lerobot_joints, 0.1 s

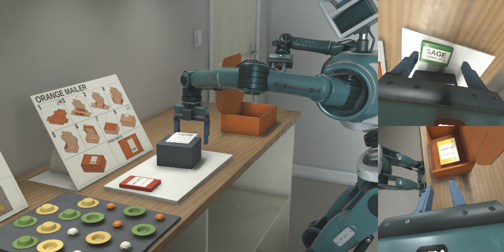R joints 123 79 -116 87 -39 89 -80, 418 -364 177, 0 71 -71, 100 0 -1, 35. L joints 107 46 -114 83 -77 80 -53, 532 291 59, 1 0 -100, -100 -6 -1, 95. Torso joints 359. Base. Camera -137 1731 548, 41 -87 -27, -90 -43 0
{"right_j1.pos": 122.8, "right_j2.pos": 78.7, "right_j3.pos": -116.2, "right_j4.pos": 87.1, "right_j5.pos": -39.5, "right_j6.pos": 89.5, "right_j7.pos": -79.8, "right_grip.pos": 32, "left_j1.pos": 106.9, "left_j2.pos": 45.7, "left_j3.pos": -113.7, "left_j4.pos": 82.7, "left_j5.pos": -76.9, "left_j6.pos": 80.1, "left_j7.pos": -53.4, "left_grip.pos": 86, "t1.pos": 358.5, "forward.pos": 0.0, "left.pos": 0.0, "turn_left.pos": 0.0}

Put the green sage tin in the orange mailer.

{"right_j1.pos": 122.8, "right_j2.pos": 78.6, "right_j3.pos": -116.2, "right_j4.pos": 87.1, "right_j5.pos": -39.4, "right_j6.pos": 89.4, "right_j7.pos": -79.8, "right_grip.pos": 32, "left_j1.pos": 107.0, "left_j2.pos": 45.8, "left_j3.pos": -113.7, "left_j4.pos": 82.9, "left_j5.pos": -76.9, "left_j6.pos": 80.0, "left_j7.pos": -53.2, "left_grip.pos": 86, "t1.pos": 358.5, "forward.pos": 0.0, "left.pos": 0.0, "turn_left.pos": 0.0}
